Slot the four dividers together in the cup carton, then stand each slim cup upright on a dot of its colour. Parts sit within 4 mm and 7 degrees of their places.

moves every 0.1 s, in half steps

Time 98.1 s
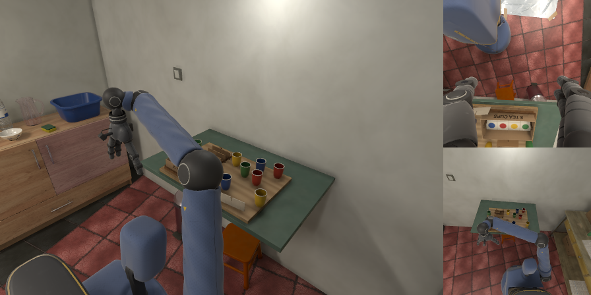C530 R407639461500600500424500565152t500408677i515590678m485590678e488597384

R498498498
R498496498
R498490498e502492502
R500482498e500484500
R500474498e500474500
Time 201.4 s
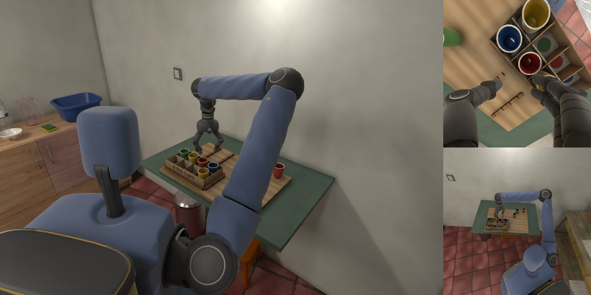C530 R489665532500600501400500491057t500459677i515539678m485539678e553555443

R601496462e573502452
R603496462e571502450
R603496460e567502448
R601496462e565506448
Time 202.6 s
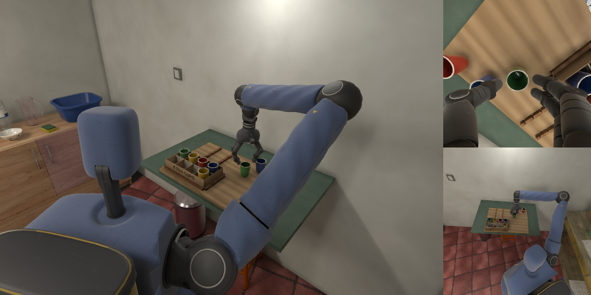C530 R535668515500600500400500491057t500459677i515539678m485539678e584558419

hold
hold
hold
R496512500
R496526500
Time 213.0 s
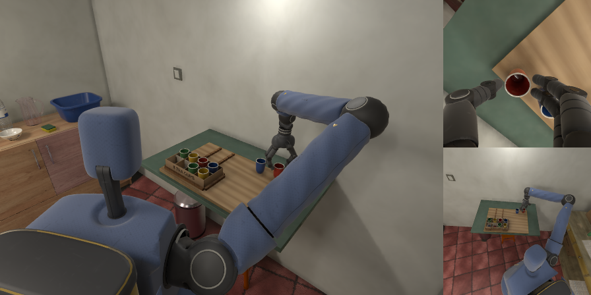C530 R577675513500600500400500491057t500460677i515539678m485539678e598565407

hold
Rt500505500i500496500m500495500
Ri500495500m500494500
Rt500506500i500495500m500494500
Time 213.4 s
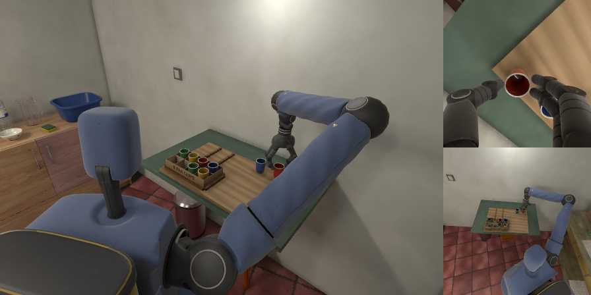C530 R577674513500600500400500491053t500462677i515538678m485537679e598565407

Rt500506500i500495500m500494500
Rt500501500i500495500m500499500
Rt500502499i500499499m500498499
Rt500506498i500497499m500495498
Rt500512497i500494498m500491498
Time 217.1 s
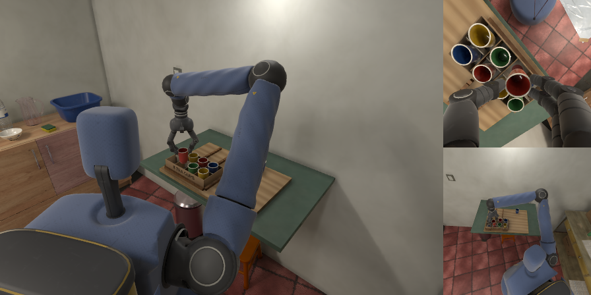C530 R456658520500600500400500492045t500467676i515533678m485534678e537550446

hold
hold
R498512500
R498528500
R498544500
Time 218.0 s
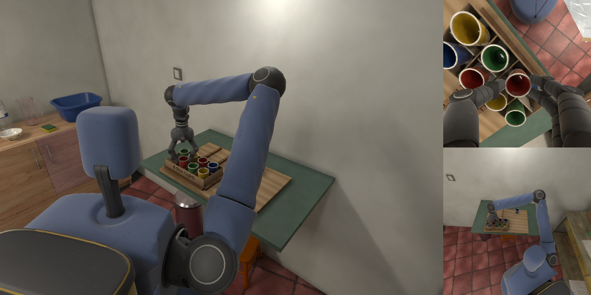C530 R456670520500600500400500492045t500467676i515533678m485534678e538557452

R498514498
hold
hold
R496498498
hold
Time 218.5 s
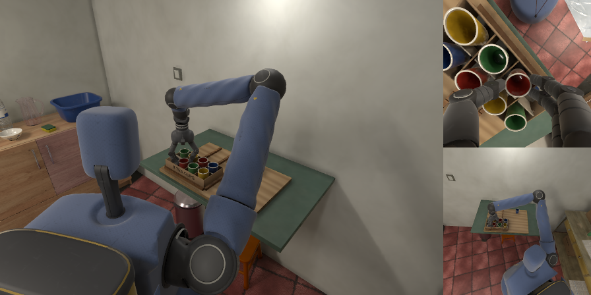C530 R456674520500600500400500492044t500467676i515533678m485534678e539558452

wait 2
Rt500506499i500495499m500495499
Rt500499500i500499500m500499500
Rt500499500i500502500m500502500
Rt500498500i500503500m500503500
Rt500497500i500504500m500504500
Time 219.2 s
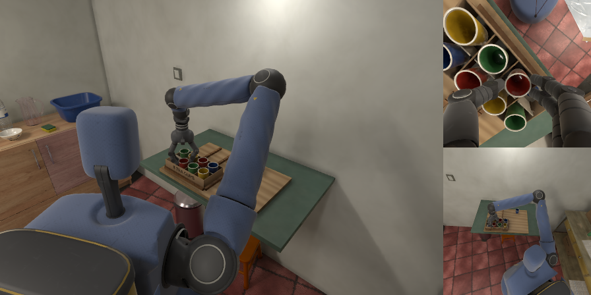C530 R456673520500600500400500491050t500464677i515536678m485536678e539558452

Rt500495500i500505500m500504500
R498498498i500503500
hold
hold
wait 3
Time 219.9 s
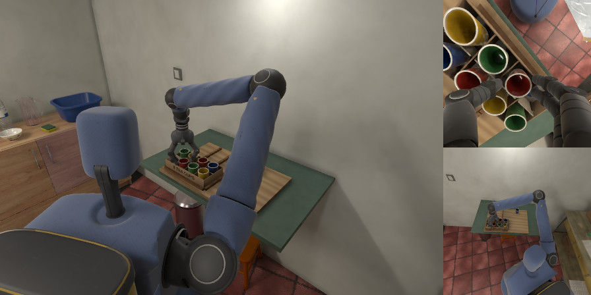C530 R456674520500600500400500492057t500459677i515539678m485539678e539558452

R498482498
R506466498
R538456500e522480475
R574460503e544482465
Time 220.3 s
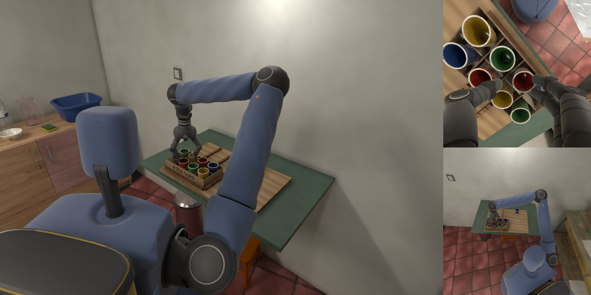C530 R462667520500600500400500492057t500459677i515539678m485539678e541555449

R600474504e560492464
R608488505e564500466
R610496505e564504468
R608496505e560506468
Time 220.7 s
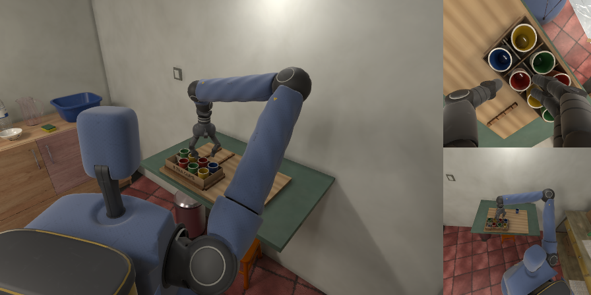C530 R485665521499600500400499491057t500459677i515539678m485539678e555554441

R608496505e556506467
R608496505e554506467
R610494505e552506467
R610496505e548508469
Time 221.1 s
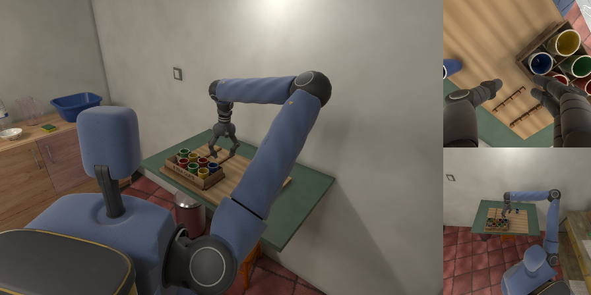C530 R509664523499600500400499491057t500459677i515539678m485539678e567555432

R608496503e544510469
R610496503e542510471
R610496505e538510472
R606496505e534510476
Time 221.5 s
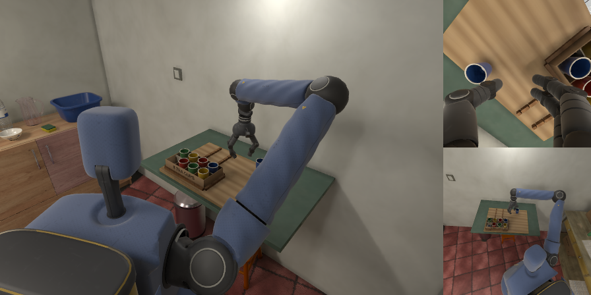C530 R530664523499600500400499491057t500459677i515539678m485539678e577556425

R606496505e531510478
R600496504e527510482
R582502503
R558510502
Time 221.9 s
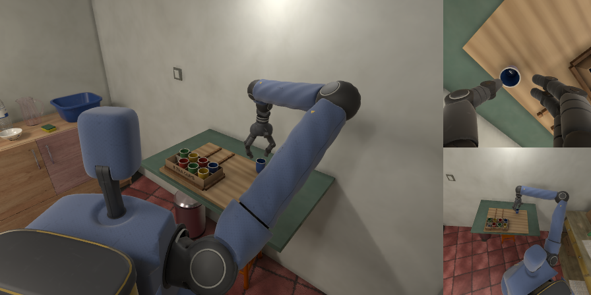C530 R553665524499600500400499491057t500459677i515539678m485539678e583558420

R532514500
R510516499
hold
hold
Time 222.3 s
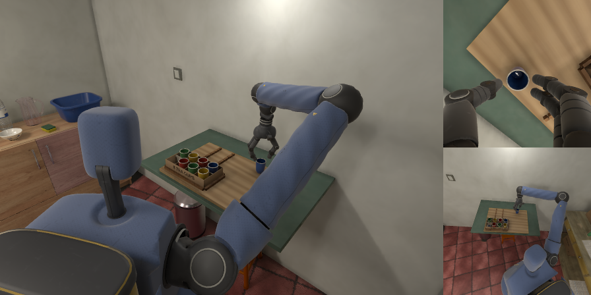C530 R556668524500600500400500491057t500459677i515539678m485539678e585560419

hold
R496498498
hold
hold
hold
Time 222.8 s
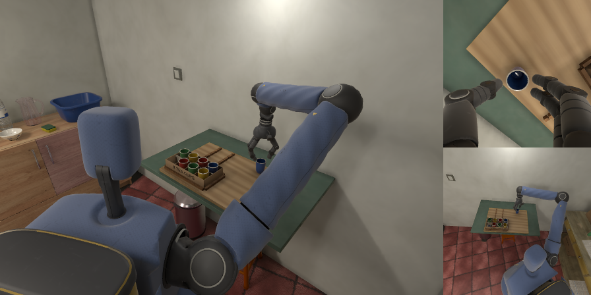C530 R556668524500600500400500491057t500459677i515539678m485539678e585560419

R498512498
R498526498
R498530498
R498522498
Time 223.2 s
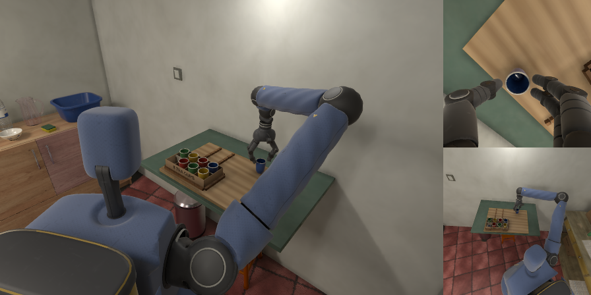C530 R556673524500600500400500491057t500459677i515539678m485539678e587563421

R496508498
hold
hold
hold
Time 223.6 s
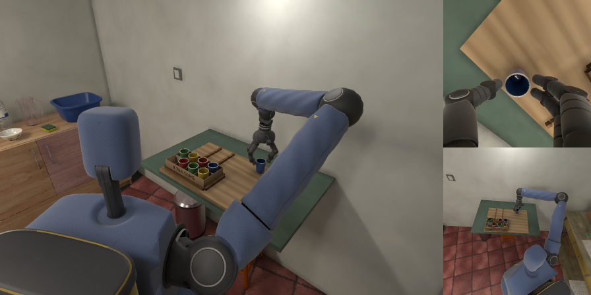C530 R555674524500600500400500491057t500459677i515539678m485539678e587563421

Rt500504500i500496500m500495500
Rt500505500i500495500
Rt500505500m500494500
Rt500505500i500495500m500494500
Rt500501500i500495500m500494500
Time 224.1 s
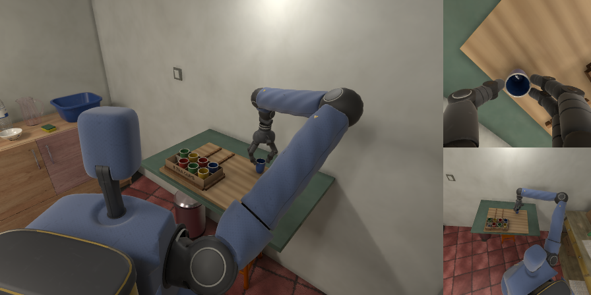C530 R556674524500600500400500491047t500464677i515534678m485533679e587563421

Ri500500501m500499500
Rt500506499i500498500m500496499
Rt500511497i500495498m500494498
R498496498t500514496i500492497m500491497
R498480498i500492498e490490501
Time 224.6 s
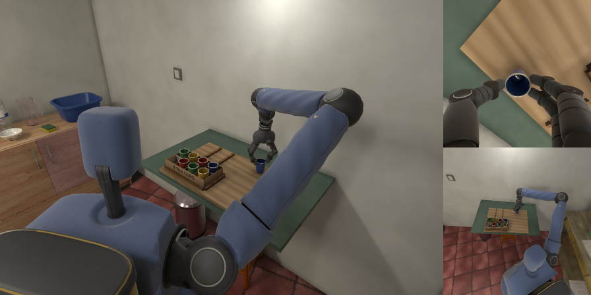C530 R556674524500600500400500491045t500466676i515533678m485533678e587563421

R496460500t500512497i500491498m500489497
R486428499
R474408498
R444412501
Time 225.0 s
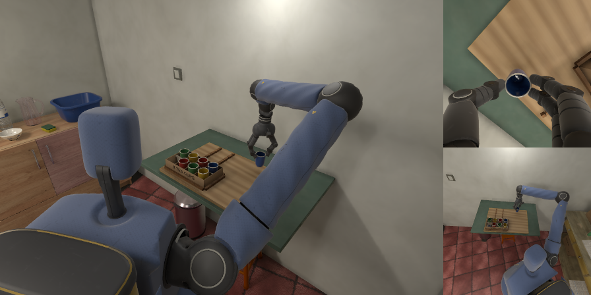C530 R553662524500600501400500492044t500466676i515533678m485533678e583557418

R414434503e449466519
R395464506e446476531
R387482507e452486537
R386494503e457496539
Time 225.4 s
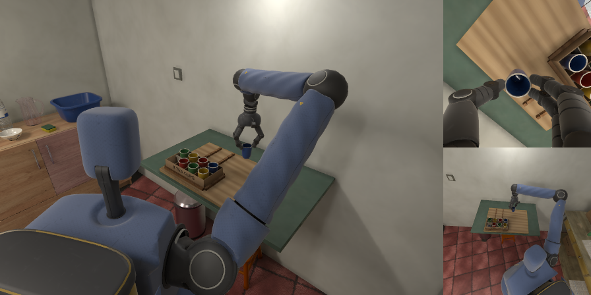C530 R533653526500600500400500492044t500466676i515533678m485533678e572551423

R386494503e455498539
R386494503e453500541
R384494503e449500543
R385494505e447500543
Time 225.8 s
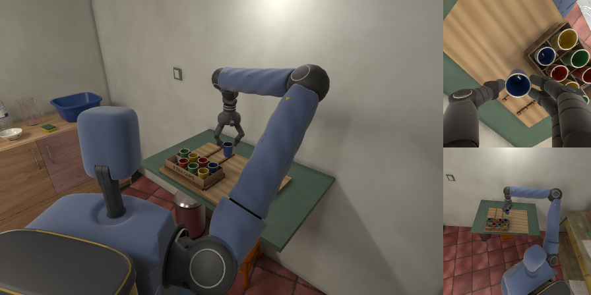C530 R512652527501600500400501492044t500466676i515533678m485533678e562549431

R385494505e443500541
R386494503e441502540
R384494503e439504540
R383494505e435504542
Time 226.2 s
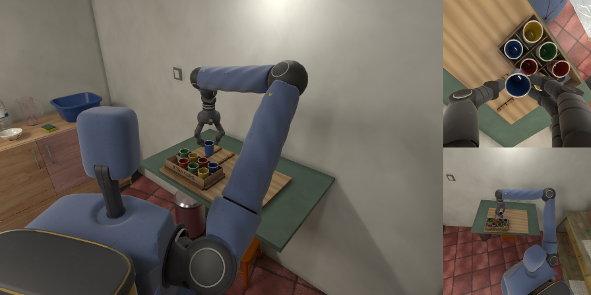C530 R485651528501600500400501492044t500466676i515533678m485533678e548548439

R383494505e431504540
R386496503e428506538
R386494503e426508535
R390494503e426508535
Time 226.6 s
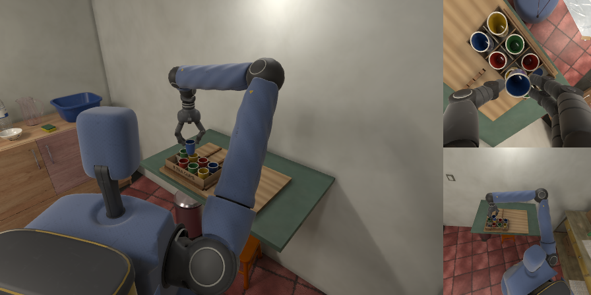C530 R464651530501600500400501492044t500466676i515533678m485533678e532548446

R394498503e420498523
R420518501e433494514
R448532501e461508516
R476532501e489518519
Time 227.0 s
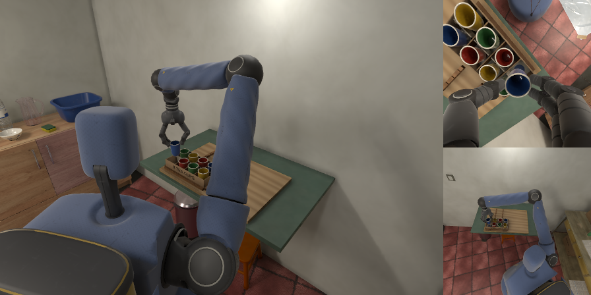C530 R443654531501600500400501491044t500466676i515533678m485533678e518548450

R492524500500500502500
R498510498
hold
hold
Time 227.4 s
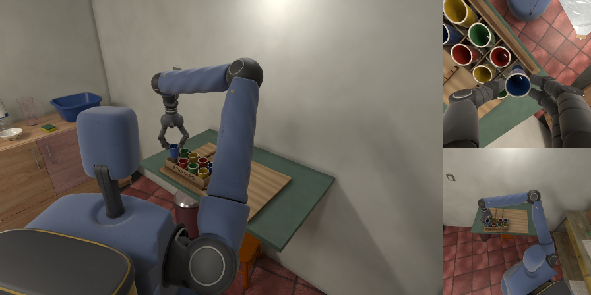C530 R443658531500600500400500491044t500466676i515533678m485533678e519550452

hold
R498498498
hold
hold
hold
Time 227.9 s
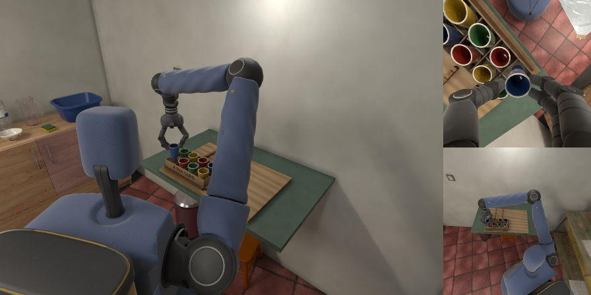C530 R443658531500600500400500491044t500466676i515533678m485533678e519550452

R498512500
R500528500
R500546502
R500552500
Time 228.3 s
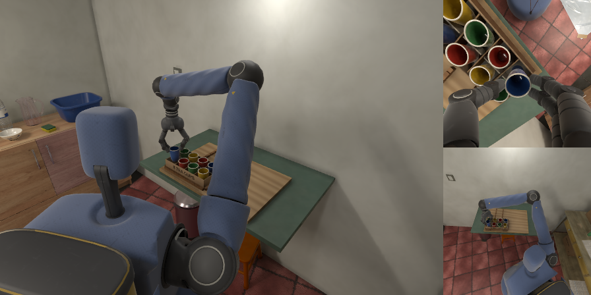C530 R443664531500600500400500491044t500466676i515533678m485533678e520553454

R498550498e505526520
R498538498
R496526498
R498514498
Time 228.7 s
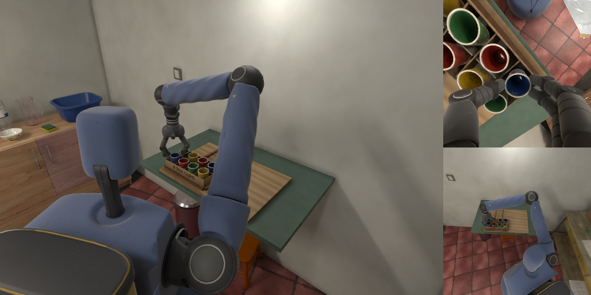C530 R443673531500600500400500491044t500466676i515533678m485533678e521557457

R498504498
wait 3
Rt500509498i500493498m500492498
Rt500503500i500498500m500497500
Rt500499500i500501500m500501500
Rt500498500i500502500m500502500
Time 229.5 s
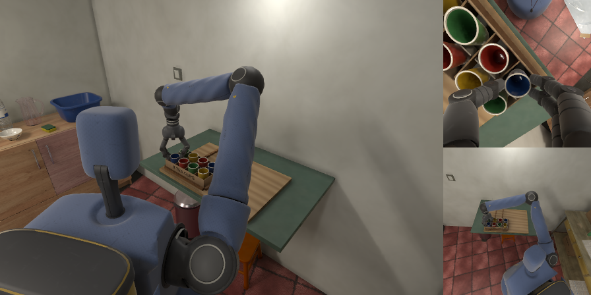C530 R443674531500600500400500491048t500464677i515534678m485534678e522558458

Rt500497500i500503500m500503500
Rt500496500i500504500m500504500
Rt500496500i500504500m500505500
Rm500503500
Rm500502500
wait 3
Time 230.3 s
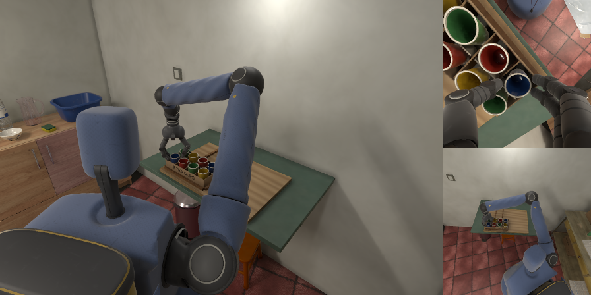C530 R443674531500600500400500491057t500460677i515539678m485539678e521558458

R498484500
R498468500
R498442498
R496422498
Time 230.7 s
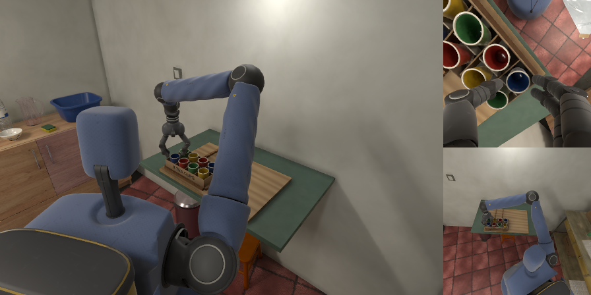C530 R443667532500600500400500491057t500460677i515539678m485539678e521555455

R496414498e480460471
R498422498e476462472
R498436498
R498448500
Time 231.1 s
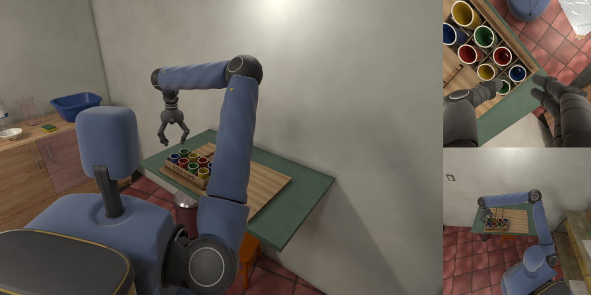C530 R443651531500600500400500491057t500459677i515539678m485539678e518547449

R498464500
R496478500
hold
hold
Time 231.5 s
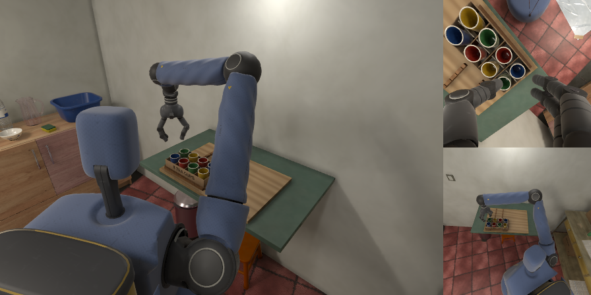C530 R443646532500600500400500491057t500459677i515539678m485539678e516545447

R498498498
hold
hold
hold
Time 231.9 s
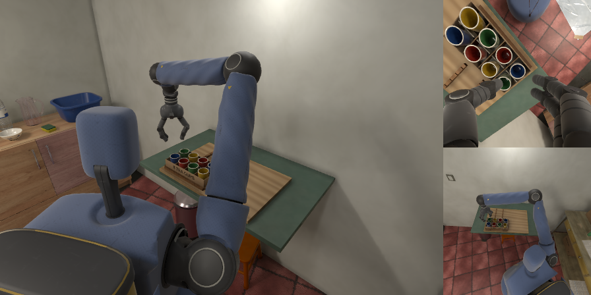C530 R443646532500600500400500491057t500459677i515539678m485539678e516545447

hold
hold
hold
hold
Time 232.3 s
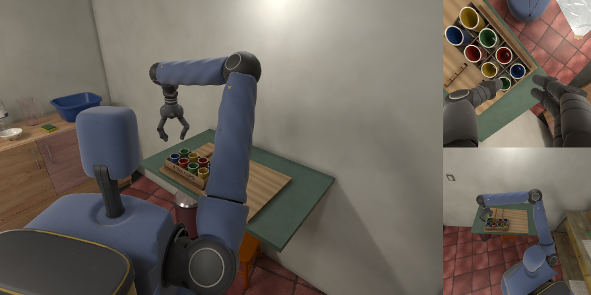C530 R443646532500600500400500491057t500459677i515539678m485539678e516545447

done
